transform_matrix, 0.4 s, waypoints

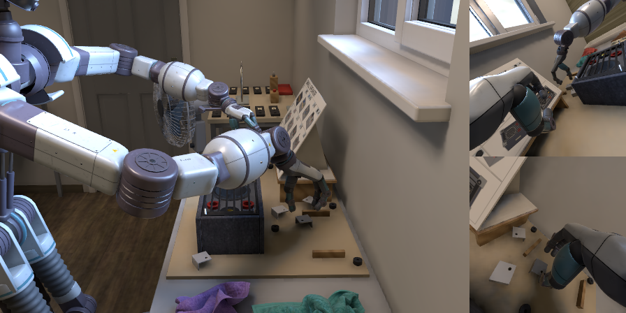R 842 53 937, 0 -1 -100, 97 25 -1, 58, tips 21 19 153, 33 97 155, 9 97 155. L 682 355 1033, 31 -35 -88, -58 66 -47, 15, tips 24 -34 133, 26 -83 135, 9 -55 92. Base. Camera 657 -1186 1588, -2 93 -37, 100 1 -3
right matrix: -0.253 0.967 -0.003 0.842 0.967 0.253 -0.010 0.053 -0.009 -0.005 -1.000 0.937; gripper: 0.058; thumb: 0.021 0.019 0.153; index: 0.033 0.097 0.155; middle: 0.009 0.097 0.155
left matrix: -0.751 -0.581 0.314 0.682 -0.660 0.663 -0.353 0.355 -0.003 -0.472 -0.881 1.033; gripper: 0.015; thumb: 0.024 -0.034 0.133; index: 0.026 -0.083 0.135; middle: 0.009 -0.055 0.092
base: 0.000 0.000 0.000

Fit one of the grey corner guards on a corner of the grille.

right matrix: -0.250 0.968 -0.002 0.841 0.968 0.250 -0.009 0.055 -0.008 -0.004 -1.000 0.893
left matrix: -0.751 -0.581 0.314 0.682 -0.660 0.663 -0.353 0.355 -0.003 -0.473 -0.881 1.033; gripper: 0.014; index: 0.025 -0.083 0.135; middle: 0.009 -0.054 0.092
